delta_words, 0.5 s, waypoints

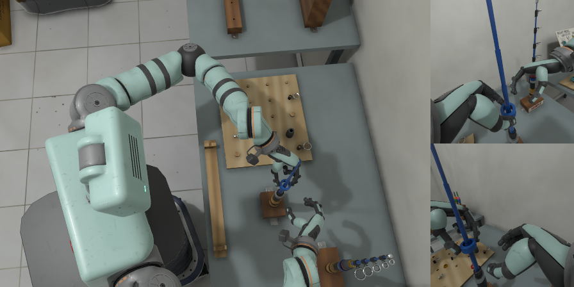R 212 1041 207, -33 64 70, 91 0 42, 38, tips 13 14 104, 18 65 105, 3 65 106. L 178 1024 266, 1 82 -57, -100 0 -1, 14, tips 14 -21 105, 12 -58 106, 5 -37 57. Base. Camera 1305, 0 94 34, 100 0 0

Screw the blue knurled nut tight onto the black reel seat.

R left 17 down 81 away 21 tipnear 5 ccw 3 tipright 3t500500500i500500500m500500500 L left 1 down 62 tipaway 0 close 14t500494499i501505499m500500500 B500500500
